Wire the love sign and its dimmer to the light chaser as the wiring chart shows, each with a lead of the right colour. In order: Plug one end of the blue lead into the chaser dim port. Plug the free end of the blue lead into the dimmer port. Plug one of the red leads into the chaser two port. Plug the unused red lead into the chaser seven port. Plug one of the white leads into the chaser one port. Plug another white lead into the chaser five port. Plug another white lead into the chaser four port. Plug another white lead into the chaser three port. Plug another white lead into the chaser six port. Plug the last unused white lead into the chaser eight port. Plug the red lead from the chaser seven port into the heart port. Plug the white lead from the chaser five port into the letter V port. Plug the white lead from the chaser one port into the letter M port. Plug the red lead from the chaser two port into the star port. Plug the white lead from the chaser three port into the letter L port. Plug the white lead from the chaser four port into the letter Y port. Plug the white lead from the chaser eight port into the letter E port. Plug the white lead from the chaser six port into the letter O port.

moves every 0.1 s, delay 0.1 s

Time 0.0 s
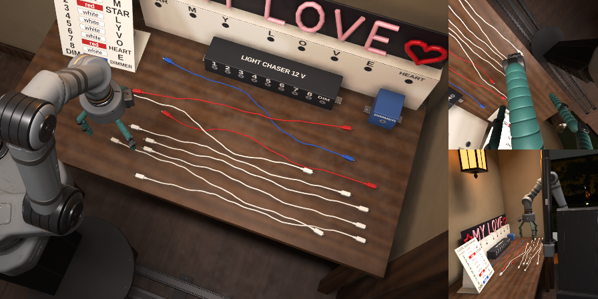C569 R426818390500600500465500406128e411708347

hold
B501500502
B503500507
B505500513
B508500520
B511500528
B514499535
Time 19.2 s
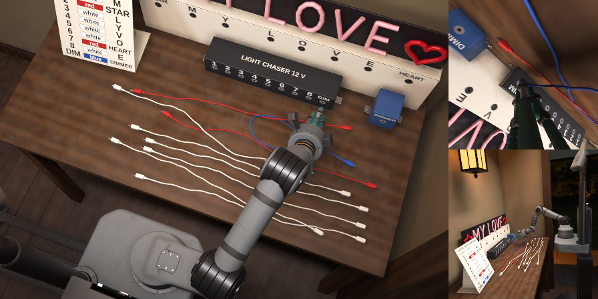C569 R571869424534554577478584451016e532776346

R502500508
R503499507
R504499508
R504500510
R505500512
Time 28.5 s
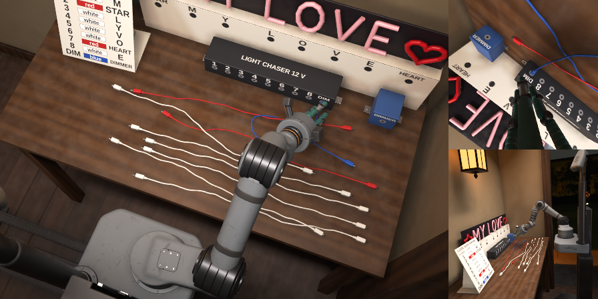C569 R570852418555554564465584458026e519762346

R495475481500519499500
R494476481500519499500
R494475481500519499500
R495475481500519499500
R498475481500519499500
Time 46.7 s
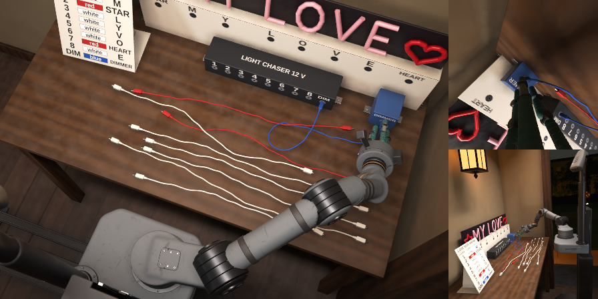C569 R617864408535551579480586453026e556786331

R489482469500516501500
R487484467500517501500
R484484469500517501500
R477487480500516501500e472471504
R470490493500517501500
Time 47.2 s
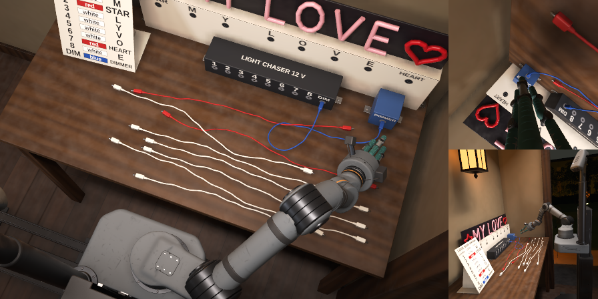C569 R610854392557551565466586462026e542771323

R468495509499517501500
R469497519499517500500
R471500525499518500500
R471501528499518501500
R470501528499518500500
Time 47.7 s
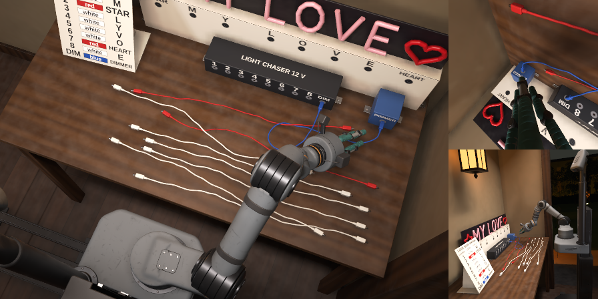C569 R594852398573552544455585474026e526762340

R470501527500519500500
R470502527500519500500
R471504528499518500500
R476512526499518500500
R482520523500518500500
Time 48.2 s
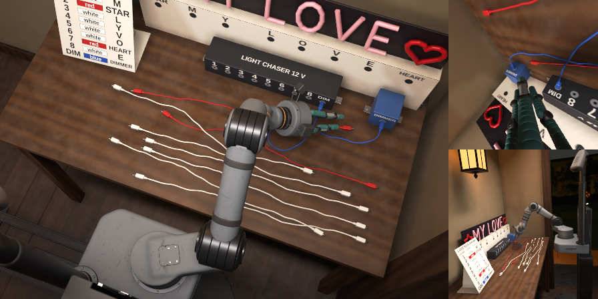C569 R579853412583553518448585490026e511764366

R493528516500517500500
R502531508500514500500
R508527502500509499500
R508519500500504499500
R505511500
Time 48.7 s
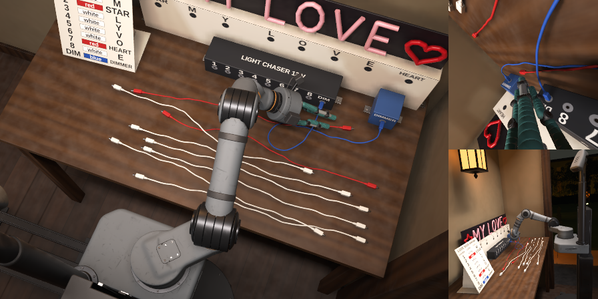C569 R578867418585553496447585502026e507779387

R502505501
hold
R500501500
hold
R500500500
hold
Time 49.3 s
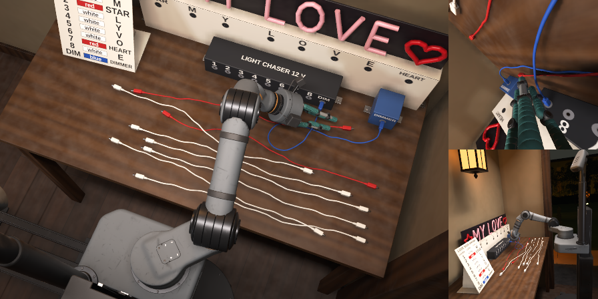C569 R579869418585553496447585503026e508783388

hold
R509502499500499500500
R519504498500498500500e514506492
R526506497500498500500e518508490
R527507497500497500500
R521510499
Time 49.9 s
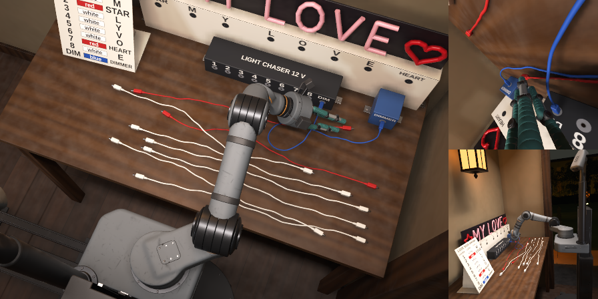C569 R587871417585553498447585501026e513785386

R514511500
R506509500
R502507500
hold
R500502500
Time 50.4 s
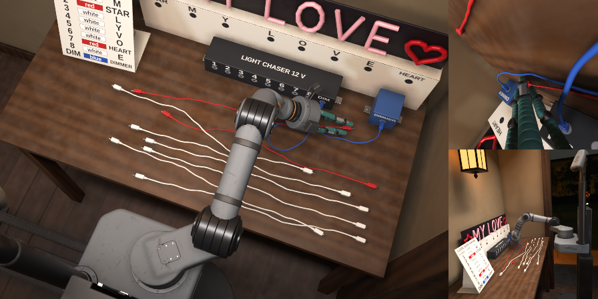C569 R592876416585553499447585500026e517790385

hold
hold
R500501500500500500483
R500502500
hold
R500501501
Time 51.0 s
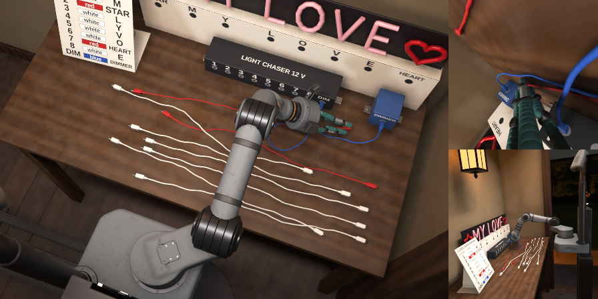C569 R592877416585553499447585500017e517790385

hold
R500500501
R498495501
R495489501501499501500
R489479502500496501500
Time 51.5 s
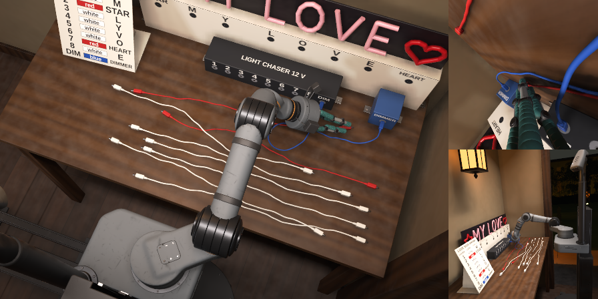C569 R592875417585553499447585500016e517790385

R482471505500492500500
R471472508500487500500
R461477510500483500500
R454485512499482500500
R450493513499482500500
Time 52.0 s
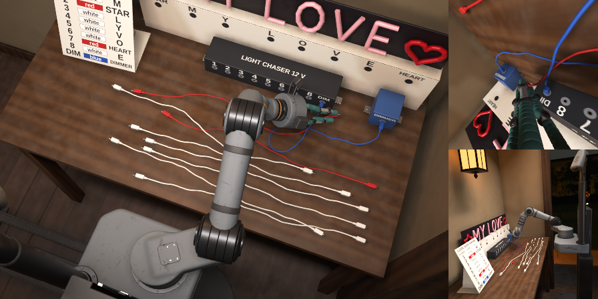C569 R577862421583553519448585489016e510775378

R449498513500483500500e476490486
R449499513500482500500
R449499513500482500500
R449499513500482501500
R449500514499481501500
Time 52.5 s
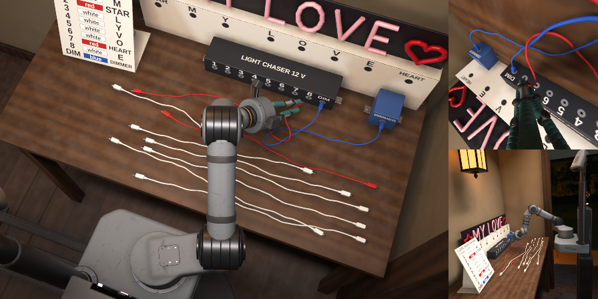C569 R549861429572553545455585472016e497769371

R449499513499481500500
R448499512500482500500
R448499513500482500500
R449499513500481501500
R449499512500481501500
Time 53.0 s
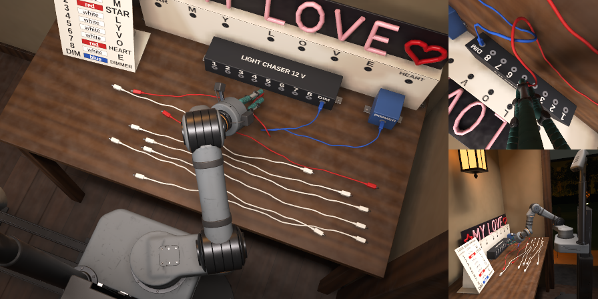C569 R521860436552553567468585458016e487766367

R449500513500482500500
R450503515500482500500
R459510520500484501500
R472516523500488501500
R488516521500493501500
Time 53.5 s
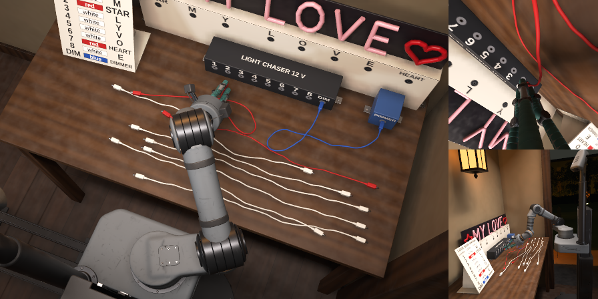C569 R496863445529553580482585450016e480767367

R499514516
R503509509500499500500
R503504504
R502502502
hold
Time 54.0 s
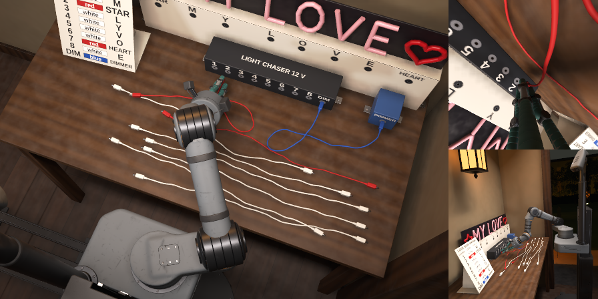C569 R495868451525554581484584449016e481773373

hold
hold
hold
hold
hold
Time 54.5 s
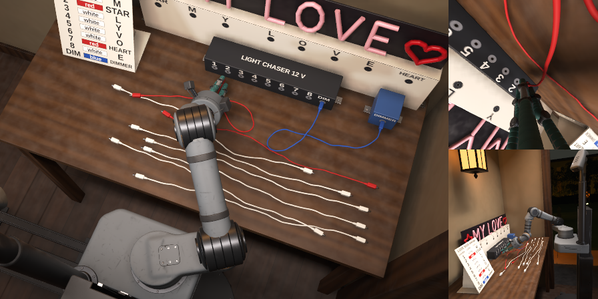C569 R496868452525554581484584449016e481773373

hold
hold
hold
hold
hold
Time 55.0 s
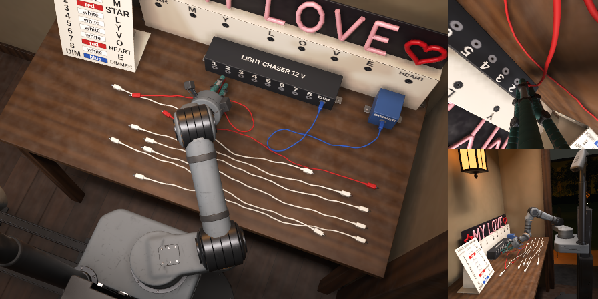C569 R496868452525554581484584449016e481773373

hold
hold
hold
hold
hold
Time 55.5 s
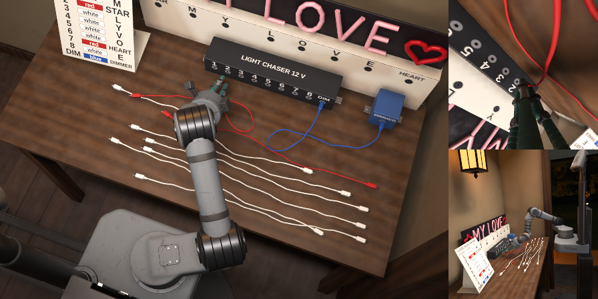C569 R496868452525554581484584449016e481773373

R503500505500502500500
R506500510500503500500
R505500510
R503500507
R503499507
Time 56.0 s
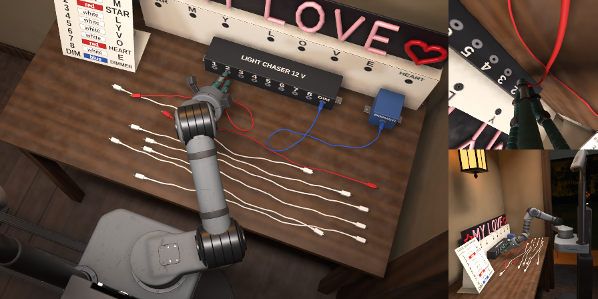C569 R498869455527554580483584449016e482774375

R503499509
R504500510
R504500512
R504500512
R504500512501500500500
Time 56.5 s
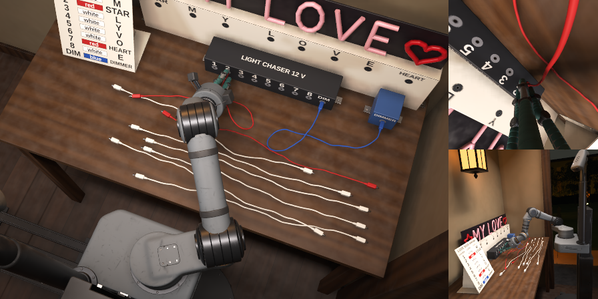C569 R499868458527555579482584448016e483774376

hold
R503499508
R501499503
R499499498
R499499497
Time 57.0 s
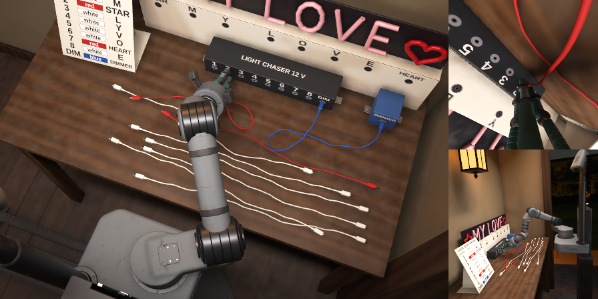C569 R499869458527555579482584448016e483774377

hold
hold
hold
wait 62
R499499498500500500510
hold
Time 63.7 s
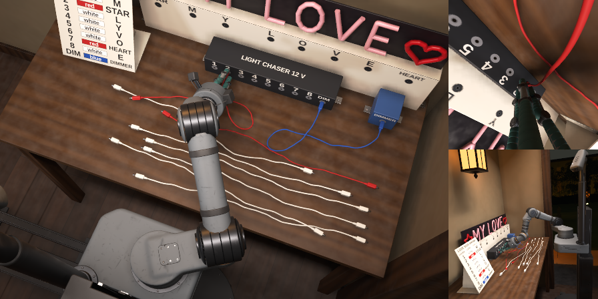C569 R499869458527554580482584449016e483775376

hold
R500500500
hold
R500500500
R499496497
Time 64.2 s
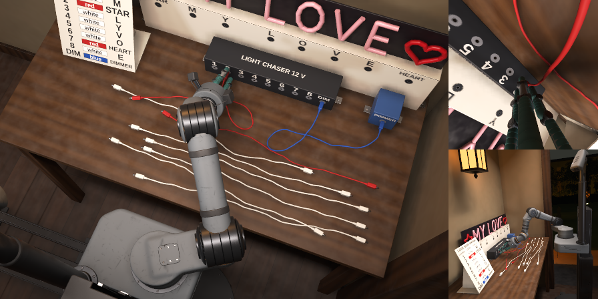C569 R499868458527554580482584449026e483775376

R498490494500499500500
R496484489500495500500
R493480484500490500500
R492478480501486500500
R491478477501484500500
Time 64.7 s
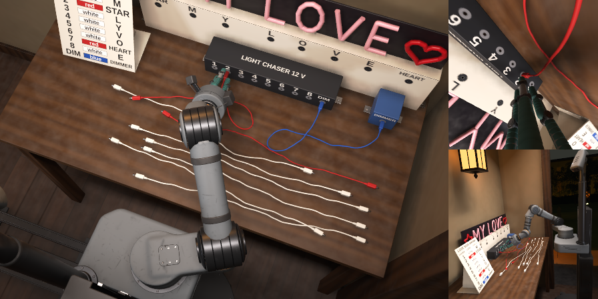C569 R496861452519554582488584448026e485768370

R490478475500483500500
R489478474500482500500
R488479474500481501500
R487481473500481501500
R485483473501482501500
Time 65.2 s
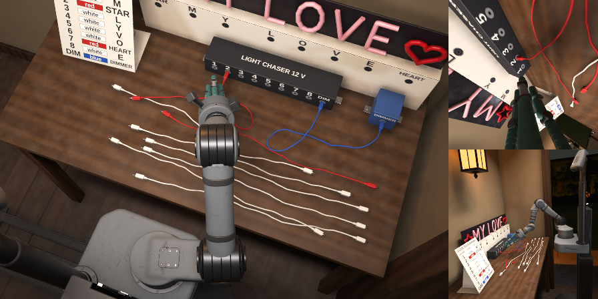C569 R490849439492553585504585448026e495757355

R483485473501482500500
R480488472500481500500
R478493473500481501500
R475501476500481501500
R474510480500482500500
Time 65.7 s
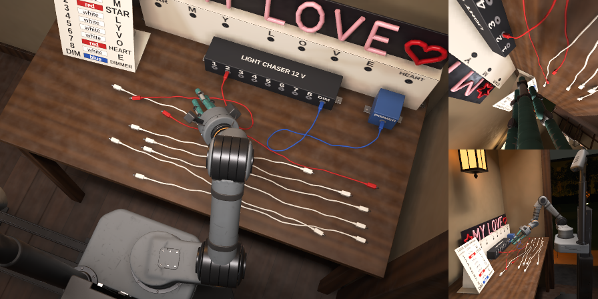C569 R479843424464551578521586453026e501750345

R476520487500482500500
R480527493501482501500
R485532498501481501500
R489533501500482500500
R491532502500484500500
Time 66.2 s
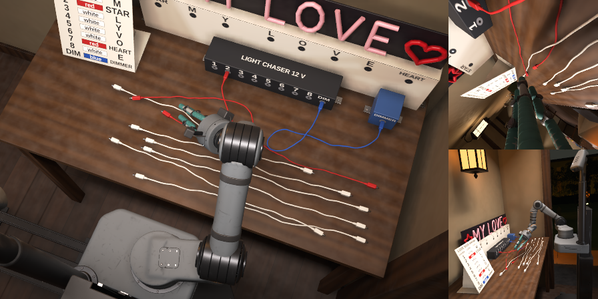C569 R468855419440550562535586464026e507760356

R492529502500486500500e510530523
R494524503500490500500
R496519502500495500500
R497512502
R499506501
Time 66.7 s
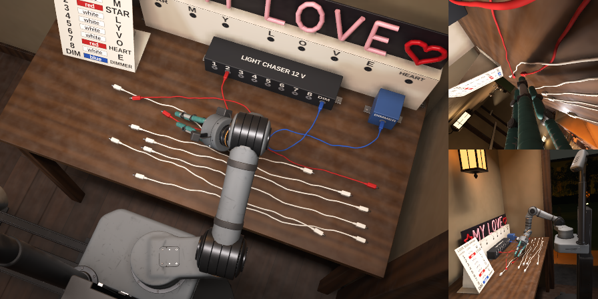C569 R464869421429550550540587471026e513775368

R500502500
R500501500
hold
hold
hold
R492501505
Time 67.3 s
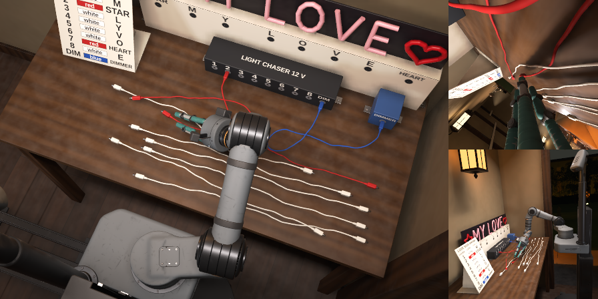C569 R464870421429550550541587471026e512776369

R484503510
R478506514
R479508515
R484510511
R490511507
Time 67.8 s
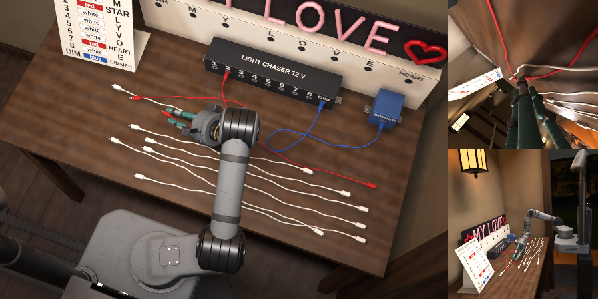C569 R456872427429550550541587471026e506778375

R495509504
R498506501
R499504500
hold
hold
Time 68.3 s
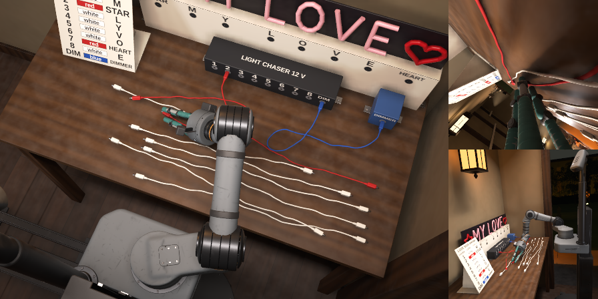C569 R453876429429550550541587471026e504782378

R500502500500500499483
R500502499
hold
hold
hold
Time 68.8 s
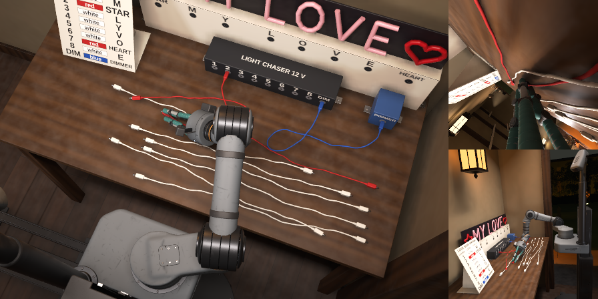C569 R453877428430550550541586471017e503782377

hold
R502495499
R505489499500501500500
R511479500500505500500
R517472501501510501500
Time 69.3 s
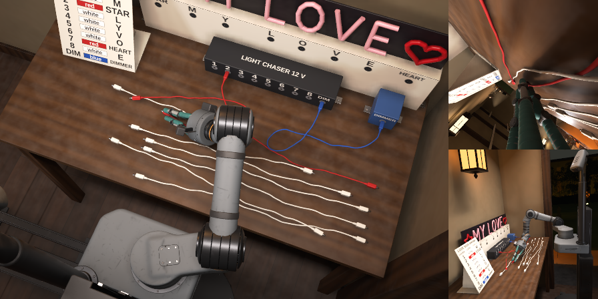C569 R454874428430551550541586471016e504780376

R527472500500514501500
R536477499500517500500e508479469
R543485499500518500500
R546492499501518501500
R547497500501518501500
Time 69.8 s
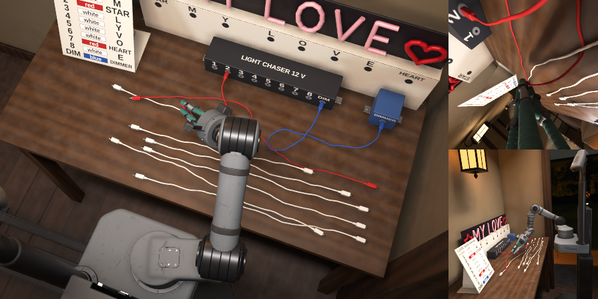C569 R471862427446550568532586461016e507768362

R548499500500519500500
R548499498500519499500
R548499498500519500500
R549499499500519500500
R549499499500519500500
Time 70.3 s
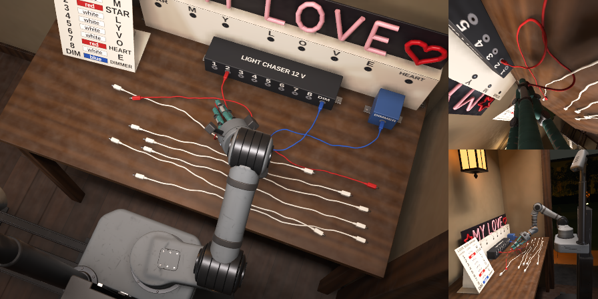C569 R496861426472549582516587453016e513767354

R548498498500519500500
R547498498500519500500e503499488
R547498498500519499500
R548499498500519500500
R548500500500519500500
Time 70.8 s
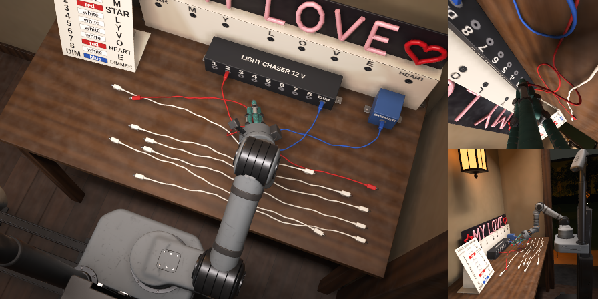C569 R523860425502550587499587450016e516766349

R547503502500519500500
R541509507500517500500
R533515513500513499500
R521516516500508499500
R509514514
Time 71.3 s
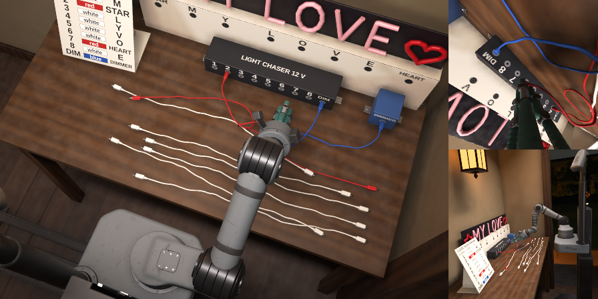C569 R546864427529549582483587453016e519770352

R503509509
R501505504
R500502502
hold
hold
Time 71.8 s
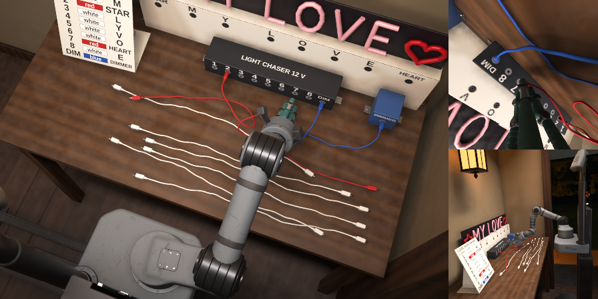C569 R549868431531549581482587454016e520775356

hold
hold
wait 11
R502501506499502500500
R503501510498504501500
R502501510
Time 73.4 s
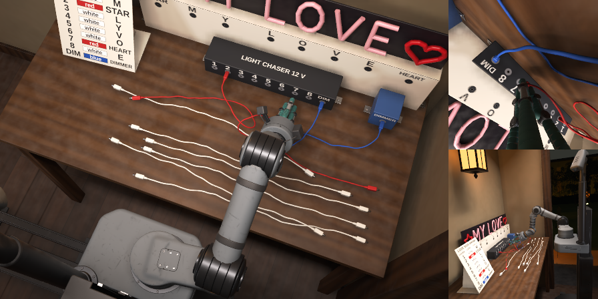C569 R550868432532550581482587454016e519775357

R502500507499501500500
R503500507
R504499509
R504500510
R504500511
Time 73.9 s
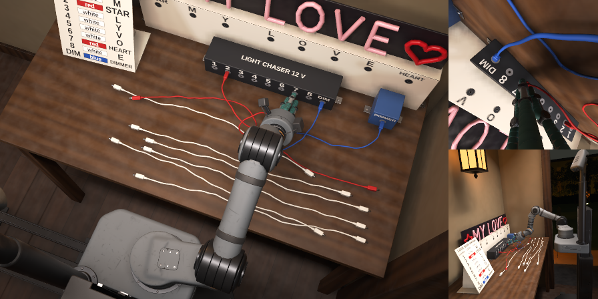C569 R551868436533552579480586452016e519775360

R504500512
R505500512
hold
R503499507
R501499503
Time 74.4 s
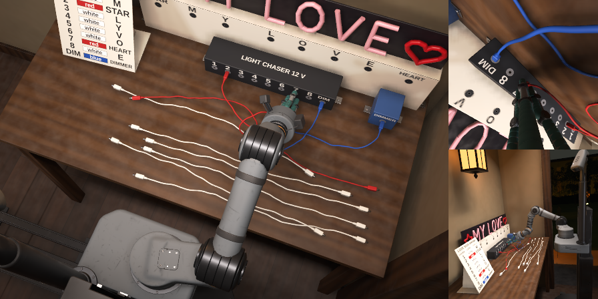C569 R552869438533553578479585451016e519775361

R499499498
R499499497
hold
hold
hold
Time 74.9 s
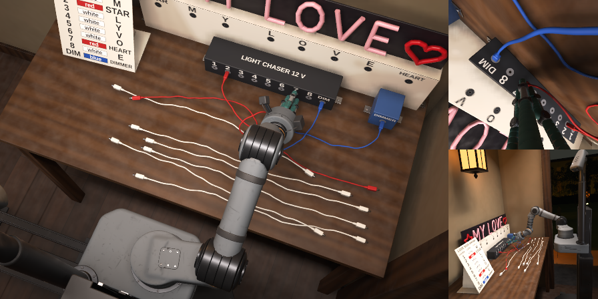C569 R552869438534551579480586453016e519775360

hold
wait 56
R499499497500500500510
R499499498
R500499499
hold
